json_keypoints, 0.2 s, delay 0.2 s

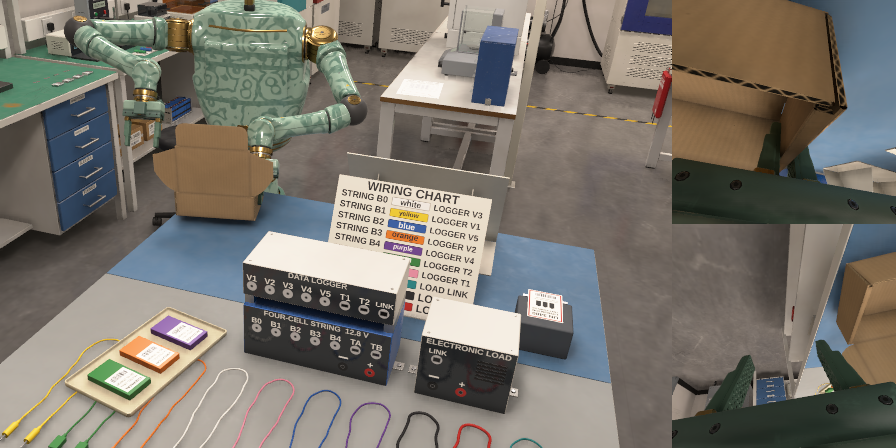R 471 -250 182, 50 2 -87, -2 100 1, 73. L 566 107 68, 58 0 -81, 0 100 0, 9. Base. Camera 2252 395 893, -89 -3 -46, -6 100 5
{"right": {"points": [411.1, -252.1, 285.9, 471.7, -296.7, 181.4, 470.3, -203.2, 182.6]}, "left": {"points": [495.6, 106.2, 165.0, 565.8, 121.2, 67.7, 565.8, 92.1, 67.6]}, "base": [0.0, 0.0, 0.000]}

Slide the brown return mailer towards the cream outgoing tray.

{"right": {"points": [411.1, -252.4, 285.9, 471.7, -296.9, 181.3, 470.3, -203.4, 182.5]}, "left": {"points": [495.4, 105.8, 165.4, 565.6, 116.2, 68.1, 565.6, 95.8, 68.1]}, "base": [-3.9, -78.4, 0.202]}
